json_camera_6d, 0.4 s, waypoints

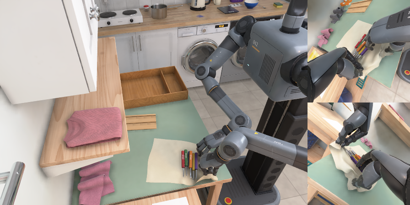R 255 249 1009, -19 79 58, -95 1 -33, 40, tips 16 19 123, 26 75 125, 6 75 125, -15 75 121. L 246 291 905, 30 79 53, 88 -1 -48, 0, tips 14 -39 124, 24 -49 125, 6 -51 127, -14 -42 56. Base. Camera 1699, -5 -77 -64
{"right": {"position": [0.255, 0.249, 1.009], "rotation": [0.263, 0.612, -0.746, -0.945, 0.009, -0.326], "gripper": 0.040, "thumb": [0.016, 0.019, 0.123], "index": [0.026, 0.075, 0.125], "middle": [0.006, 0.075, 0.125], "ring": [-0.015, 0.075, 0.121]}, "left": {"position": [0.246, 0.291, 0.905], "rotation": [0.374, -0.609, 0.699, 0.878, -0.009, -0.478], "gripper": 0.000, "thumb": [0.014, -0.039, 0.124], "index": [0.024, -0.049, 0.125], "middle": [0.006, -0.051, 0.127], "ring": [-0.014, -0.042, 0.056]}, "base": [0.000, 0.000, 0.000]}

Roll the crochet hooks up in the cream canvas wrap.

{"right": {"position": [0.255, 0.255, 1.014], "rotation": [0.265, 0.611, -0.746, -0.946, 0.014, -0.325], "gripper": 0.040, "thumb": [0.017, 0.019, 0.124], "index": [0.026, 0.075, 0.125], "middle": [0.006, 0.075, 0.125], "ring": [-0.015, 0.075, 0.121]}, "left": {"position": [0.247, 0.291, 0.905], "rotation": [0.385, -0.609, 0.694, 0.874, -0.002, -0.487], "gripper": 0.000, "thumb": [0.019, -0.059, 0.117], "index": [0.023, -0.039, 0.120], "middle": [0.006, -0.040, 0.120], "ring": [-0.013, -0.042, 0.057]}, "base": [0.000, 0.000, 0.000]}
